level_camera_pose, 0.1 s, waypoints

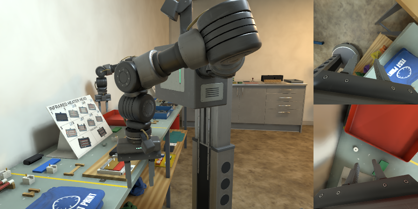R -400 331 1571, 0 100 -1, 91 0 42, 38. L -52 315 545, 0 100 0, -99 0 -12, 48. Base. Camera 461, 0 18 98, 100 2 0
R400583643500600499591500542038 L487579386500600500401500488048 B500500500

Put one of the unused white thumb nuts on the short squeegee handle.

R388595645500600500592500540038 L487579386500600500401500489048
